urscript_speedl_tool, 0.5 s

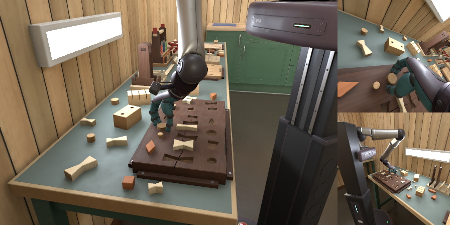R -23 376 692, 0 100 0, -62 0 78, 43, tips 15 18 124, 24 75 125, 6 75 125, -10 41 60, -22 40 54. Base. Camera 429, 0 43 90, 100 1 0

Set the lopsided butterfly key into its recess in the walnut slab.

speedl(in_tool([0.009, 0.005, -0.021, 0.00, 0.00, 0.03]), a=5)
rq_move(139)
set_thumb([0.000, 0.006, 0.000])
set_index([0.000, -0.002, 0.000])
set_middle([0.000, 0.000, 0.000])
set_ring([0.000, -0.001, 0.009])
set_little([0.000, -0.001, 0.007])
set_base([0.000, 0.000, 0.000])
